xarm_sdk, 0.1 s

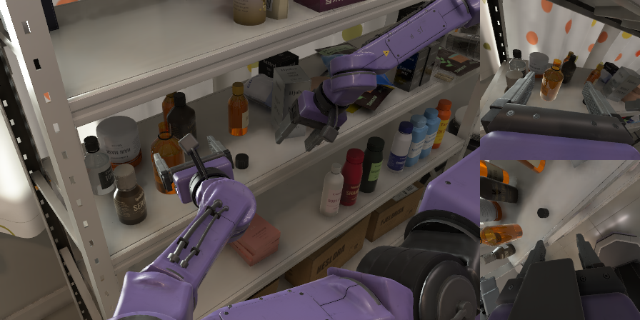R 499 -17 1042, 45 17 -88, -45 -80 -38, 63. L 541 227 1097, 95 -27 -18, -26 -96 9, 94. Camera -35 563 1605, 61 -49 -62, -62 -78 0
right.set_servo_cartesian([498.9, -17.4, 1042.2, -156.4, -16.7, -36.6])
right.set_gripper_position(570)
left.set_servo_cartesian([541.3, 227.3, 1096.9, 153.4, -78.3, 11.1])
left.set_gripper_position(850)

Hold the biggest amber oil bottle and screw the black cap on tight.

right.set_servo_cartesian([523.7, 5.2, 1006.4, -166.0, -22.3, -24.8])
left.set_servo_cartesian([543.9, 209.2, 1068.5, 164.0, -80.6, 7.7])
